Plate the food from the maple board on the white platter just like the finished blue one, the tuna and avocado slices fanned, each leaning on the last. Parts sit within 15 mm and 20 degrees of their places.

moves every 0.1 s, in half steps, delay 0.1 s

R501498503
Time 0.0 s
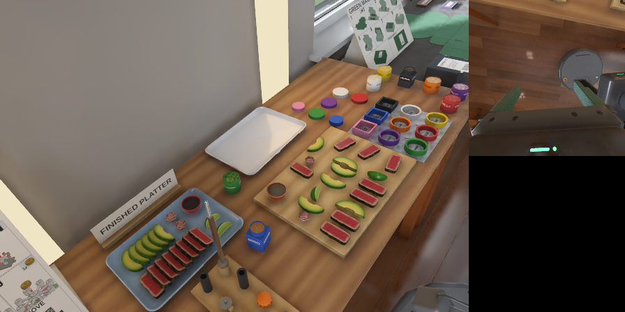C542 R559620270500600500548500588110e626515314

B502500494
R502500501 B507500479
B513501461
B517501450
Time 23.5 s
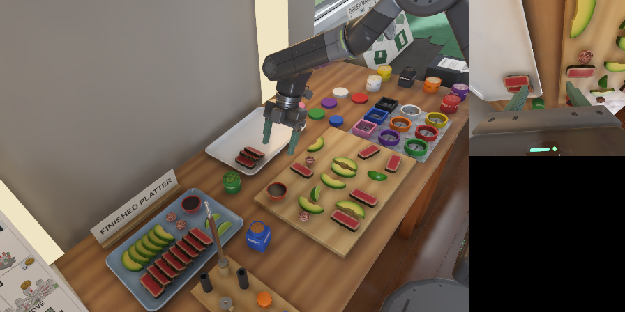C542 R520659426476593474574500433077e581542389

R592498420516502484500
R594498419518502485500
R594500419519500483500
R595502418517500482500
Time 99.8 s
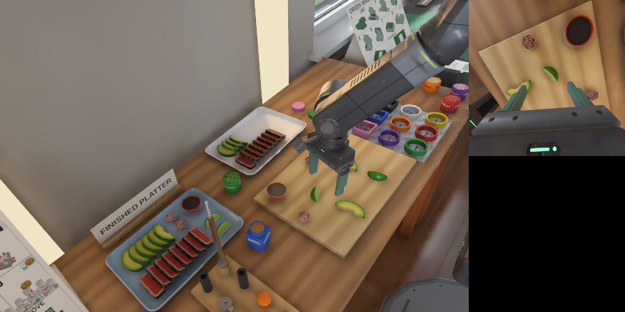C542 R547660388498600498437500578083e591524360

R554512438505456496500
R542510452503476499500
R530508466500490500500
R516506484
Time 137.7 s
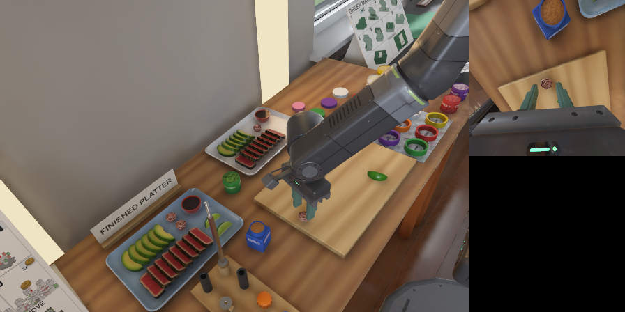C542 R528662373499600500448499585037e580530351

R502500501
hold
hold
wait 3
R504516500500498500497
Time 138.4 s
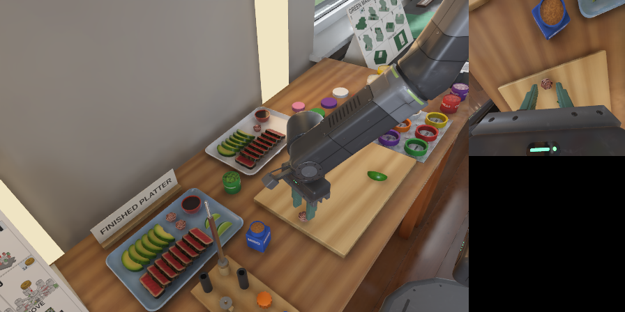C542 R528663373500600500448500586037e580530351

R506534501501498498496
R504532500
R503520499
R503508499
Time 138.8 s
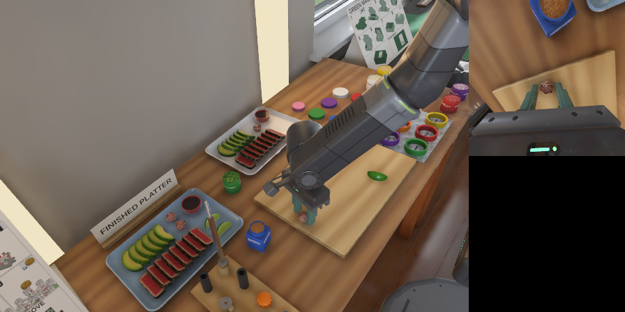C542 R528668373501600500447500585033e576533351

R504502500499500502497
hold
R502498501500500500497
hold
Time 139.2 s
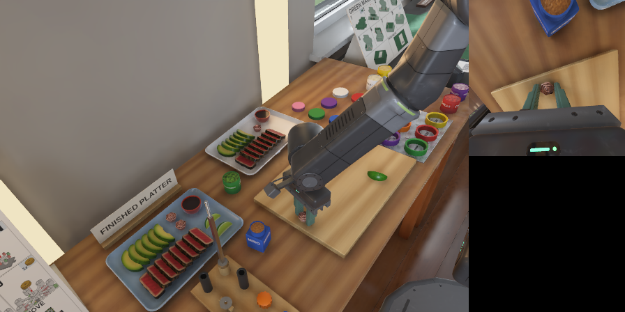C542 R529669373500600500447500585028e576534352

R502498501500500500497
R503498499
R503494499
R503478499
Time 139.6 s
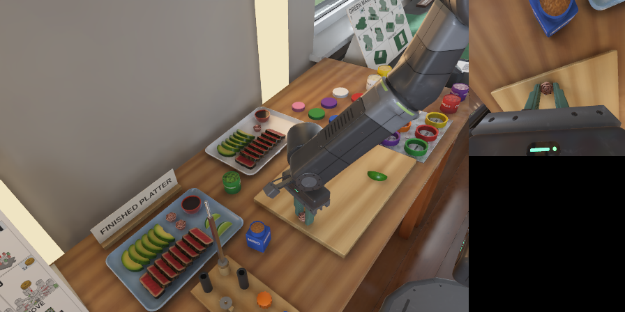C542 R528669373500600500447500585026e576534352

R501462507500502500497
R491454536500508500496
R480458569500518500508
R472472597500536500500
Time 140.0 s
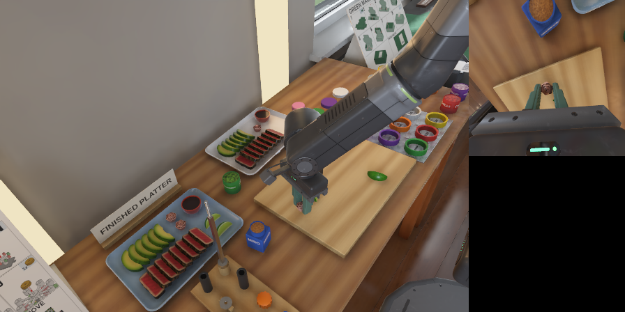C542 R527661378500600500451500587024e579531353

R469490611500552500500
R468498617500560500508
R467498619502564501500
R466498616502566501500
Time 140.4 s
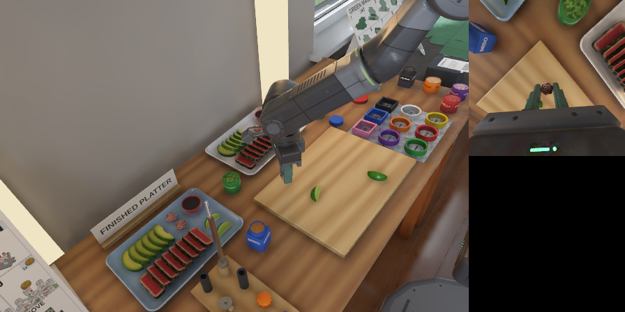C542 R520659402501600499488501599025e576535365

R466500616502568501500
R466500616502568501500
R466498616502566501508
R467498614502564501500
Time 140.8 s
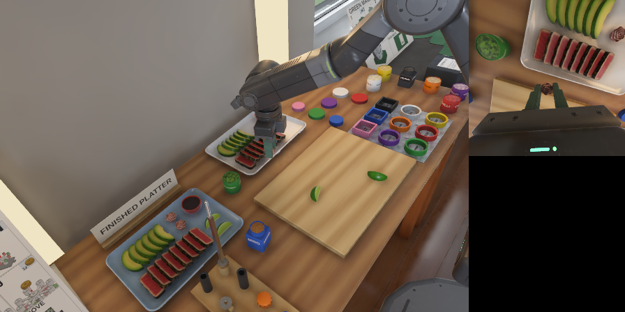C542 R512659428500600500539500592024e571545379

R469500611500564500500
R471500603500560500500
R473500595502554501500
R475504587502548501500
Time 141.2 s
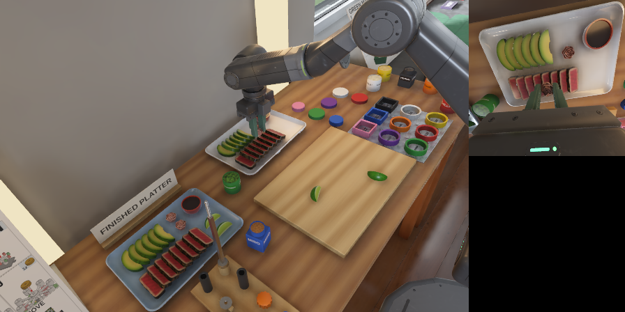C542 R505659451501600499576500565023e566560392

R477508579502540501500
R479512568502528501500
R482514561502520501500
R487514548502512501500
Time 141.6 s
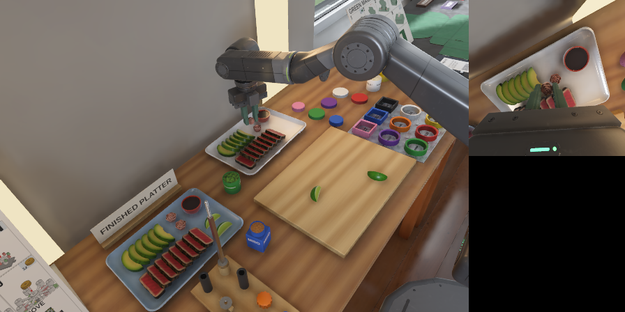C542 R499662468501600500591499542023e562577402

R490514535499506502500
R494508524
R497506514
hold
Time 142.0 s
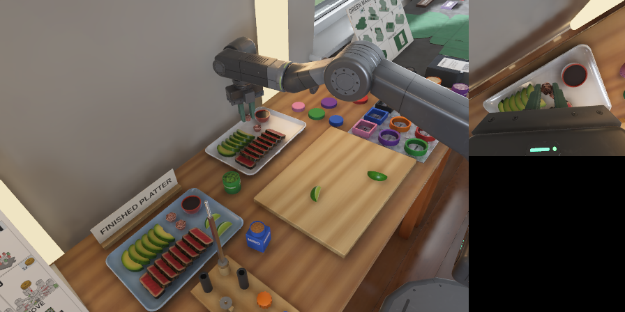C542 R497664476500600499592500538023e560592408

hold
hold
R503500499
R503502499
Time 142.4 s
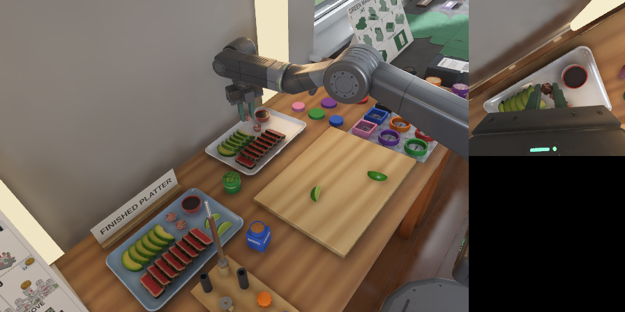C542 R497665476500600499592500538023e559594408

R501514498
R501526498503500499500
R501528498
R502520496
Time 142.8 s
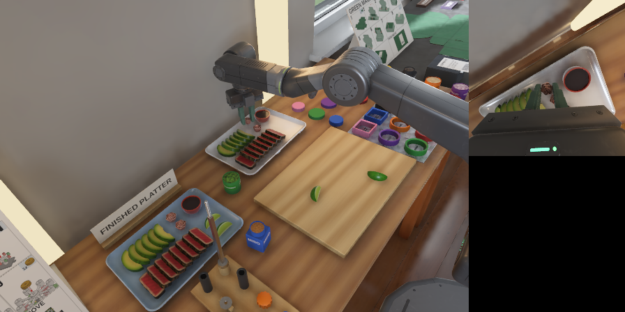C542 R497670476500600500592499538023e559596408

R503512499
R503506499500500500510
R503502499
R502500496
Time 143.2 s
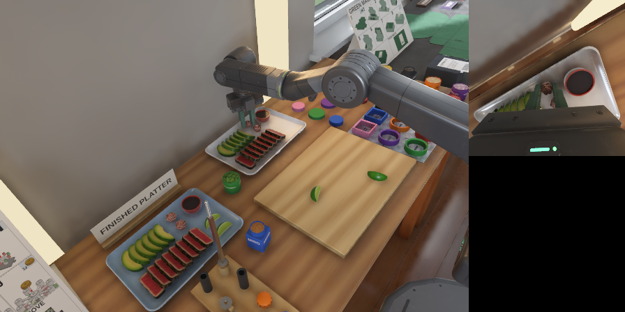C542 R497672476500600501592499538023e559596408

hold
hold
hold
R503494499
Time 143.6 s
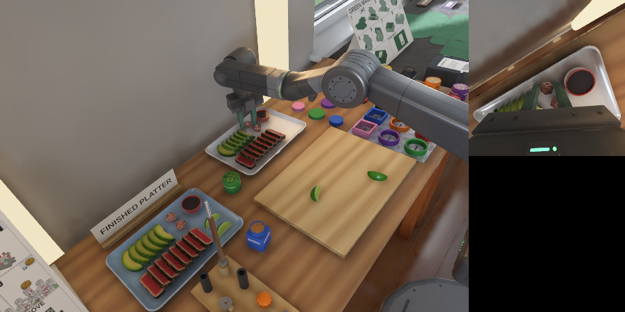C542 R497672476500600501592499538033e559596408

R503478499
R504460497
R509448484499502502500
R515450469499504502503
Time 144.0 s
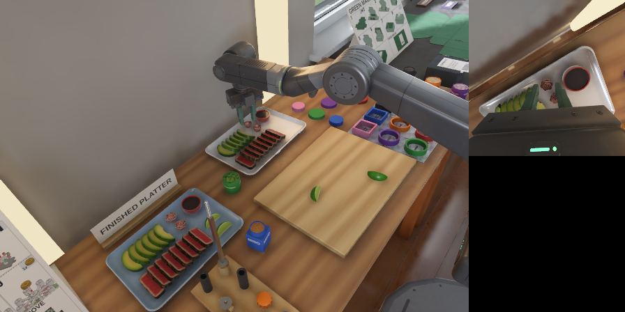C542 R497665475500600500593500538033e560590407

R521462457500506500500
R525478450500510500500
R531490444500514500500
R533494436500518500500
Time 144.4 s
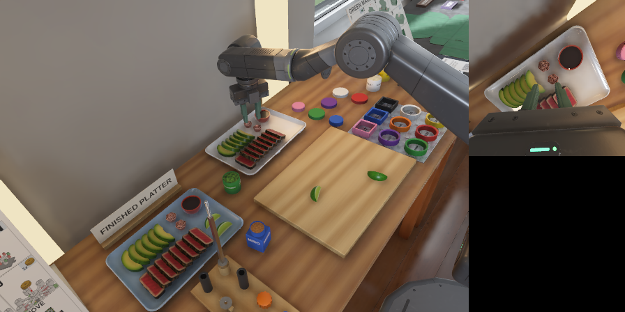C542 R502660466500600500595500532036e563575403

R535496428500522500497
R539496421500524500500
R544498415498526499500
R546498407498528499500
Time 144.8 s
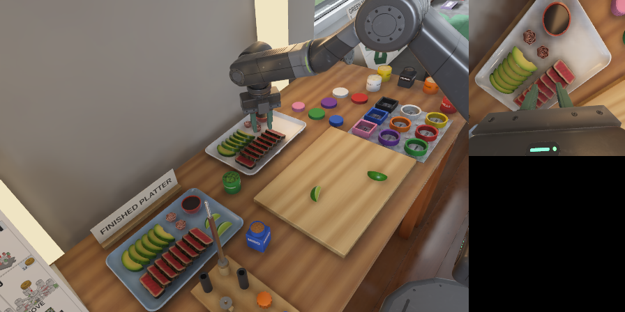C542 R510659450500600501599500516034e568559394

R550498400500532500500
R553498395500534500500
R555498391498534499500
R556500389498534499500
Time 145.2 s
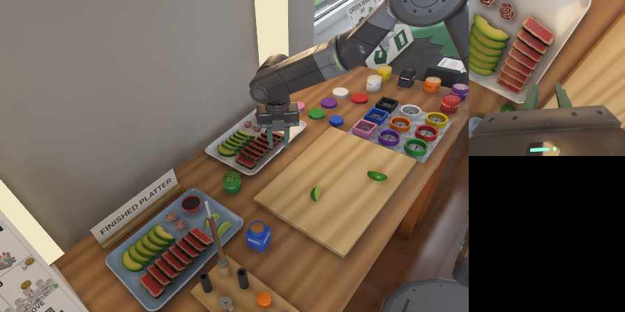C542 R520659429500600501600500492033e574544382

R557502388500534500500
R556504389500532500500
R552508401498526499500
R543512417498518499500
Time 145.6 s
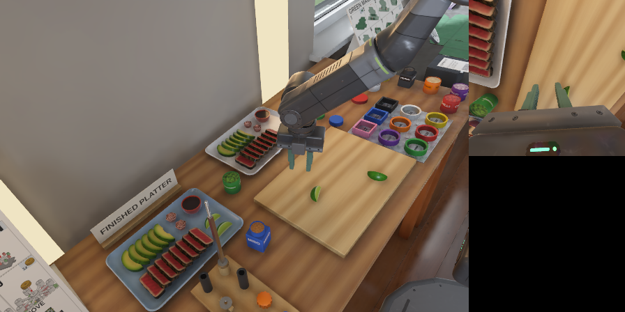C542 R534660402500600501594500466033e582531367

R531512439
R520508459500502500500
R512504479
R506500494
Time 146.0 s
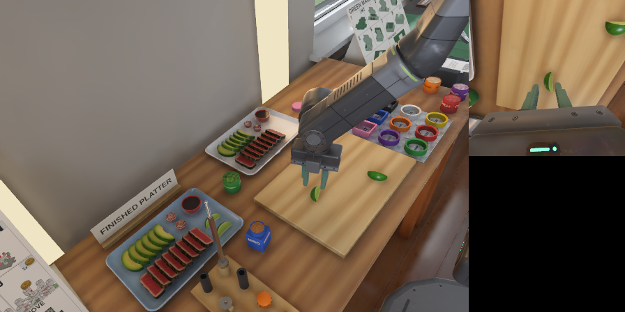C542 R538663393500600501593500462033e584529362

hold
hold
R502518501498502499497
R503536499
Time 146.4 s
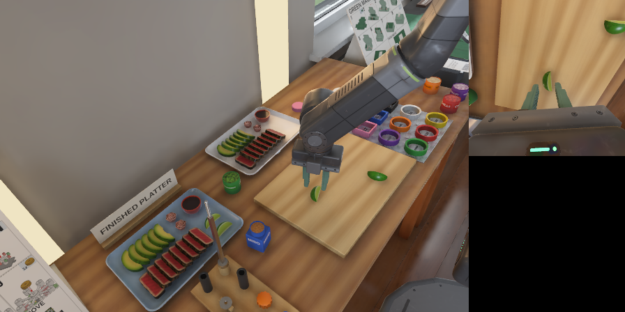C542 R538663393500600500593500462033e584529362

R501534498
R501520498
R503510499500500500497
hold
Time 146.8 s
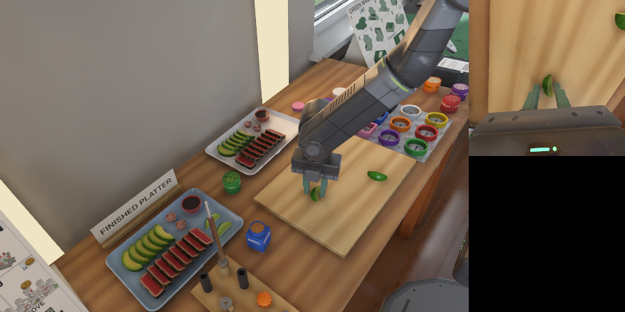C542 R538670392501600500592499461027e579533363

R502498501500500500497
hold
R502498501501500503497
hold
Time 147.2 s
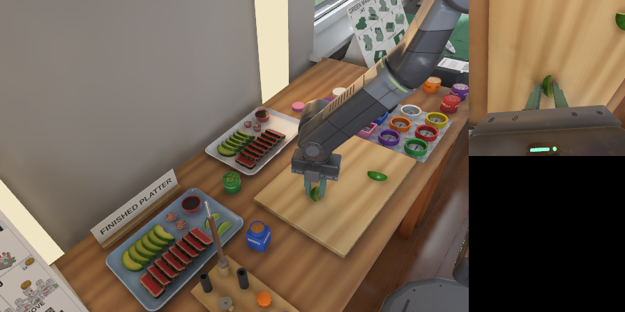C542 R538670393501600500592499461021e579533363

R503498499500500500497
hold
hold
R503496499
R503480499
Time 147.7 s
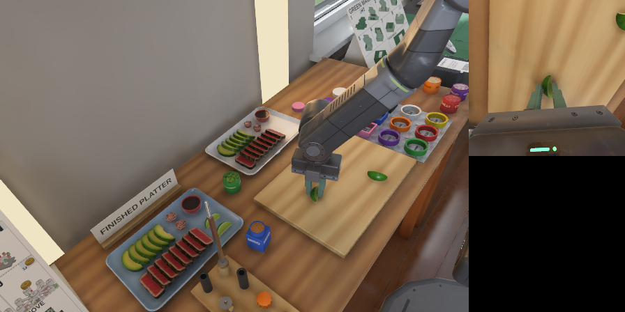C542 R538670393500600500592500461020e579533363

R502462505
R498452533500504500500
R496454566500506500500
R493470596500512500500
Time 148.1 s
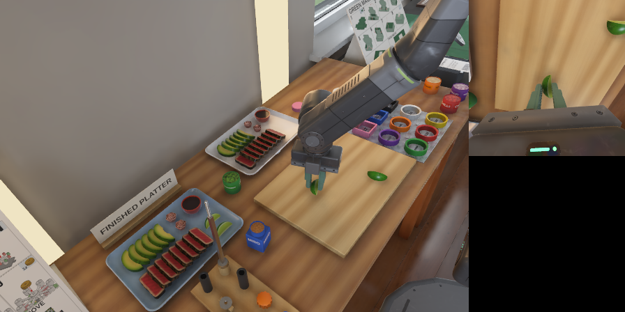C542 R538662397500600500592500460020e584530366

R490488613500516500500
R489498620500518500500
R491500620500518500500
R492498619502518501500
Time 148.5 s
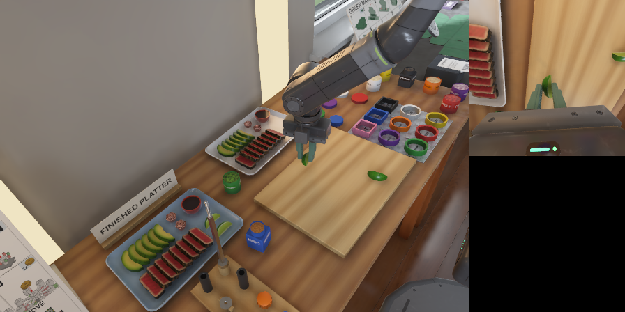C542 R535659422500600499586499449020e582536379

R492500619502518501500
R490504618502516501500
R489510615502516501500
R492516603502514501500
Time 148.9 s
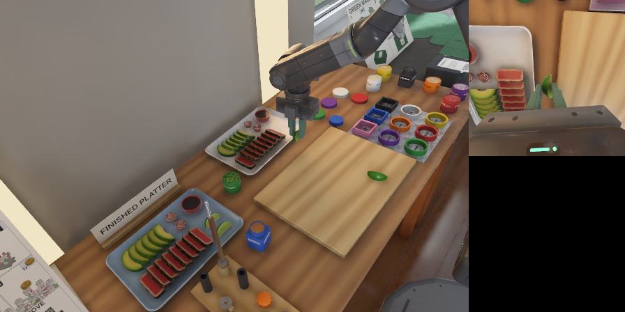C542 R533660448500600499579500439020e580546394

R494522586500510500500
R494520561
R497516539502502501500
R499506518
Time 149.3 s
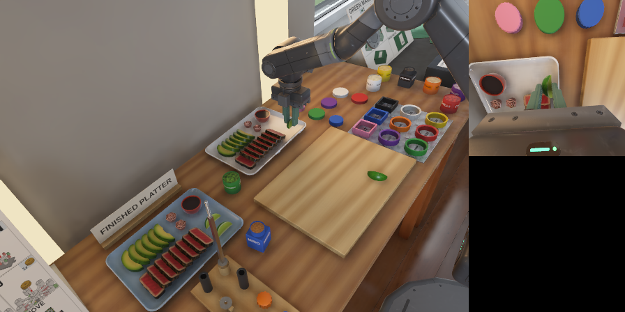C542 R531664464500600499575499434020e578554402

hold
hold
hold
hold
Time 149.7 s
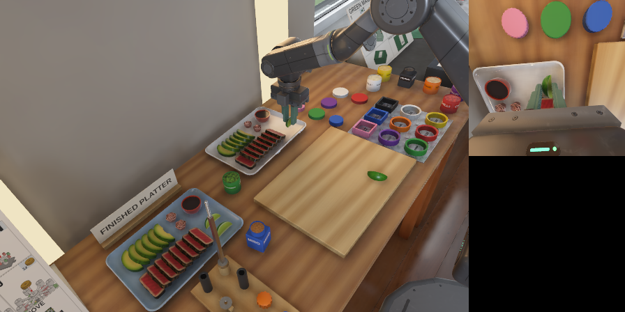C542 R531665466500600500575500434020e577556403

hold
hold
R500498496
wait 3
R501514498
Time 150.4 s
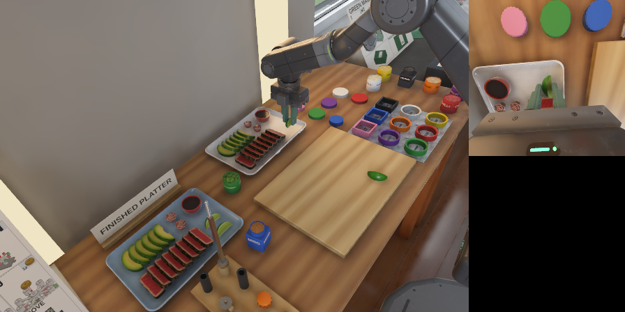C542 R531665466500600500575500434020e577556403

R503528499
R502530501
R500522500
R501512498
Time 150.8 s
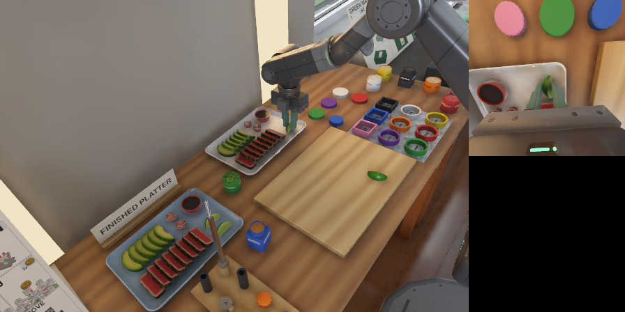C542 R531670466500600500575500434020e576558404

R501506498501500498508
R501502498
hold
hold
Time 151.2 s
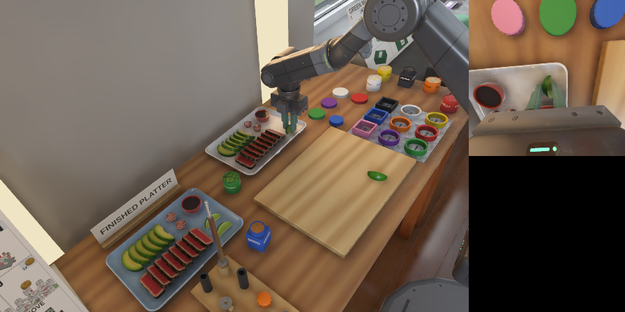C542 R531672466501600500575499433025e575560405

R503496499
R503480499
R505460496500498500500
R516444479500488500500
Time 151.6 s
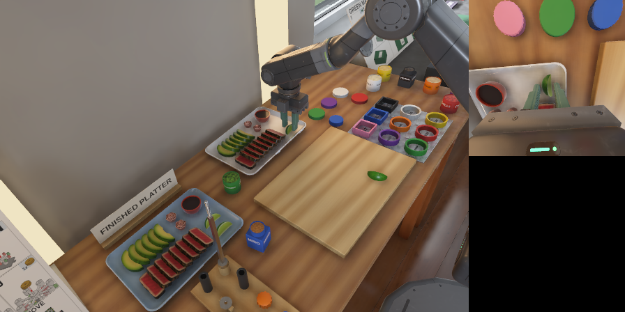C542 R531669466501600500575499434028e576559404

R532440458500476500504
R549456436499456502500
R559480421500436500500
R566494413500424500500
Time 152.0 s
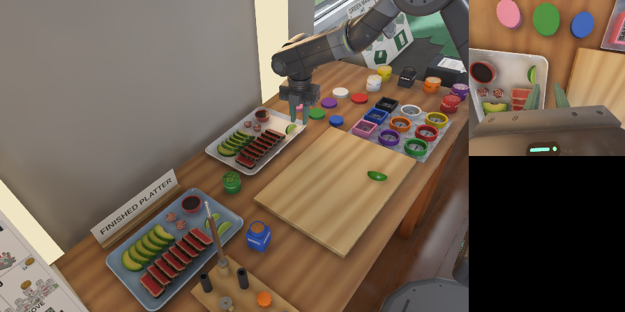C542 R539659456500600500589500454032e582546398

R568498409500420500500
R572498410500418500500
R572498410498416499500
R571498409498416499500
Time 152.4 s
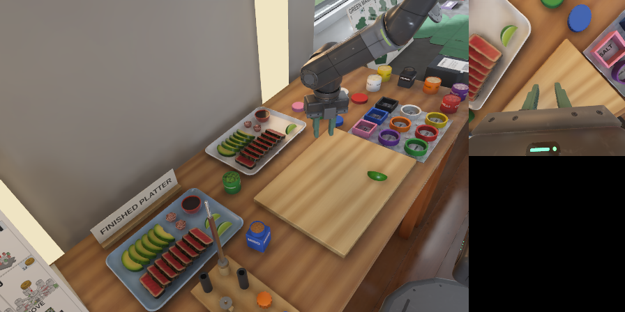C542 R554659437500600501599500514032e591534387

R571500409500416500500
R571502409500416500500
R570504410501420498500
R562508420499438497500
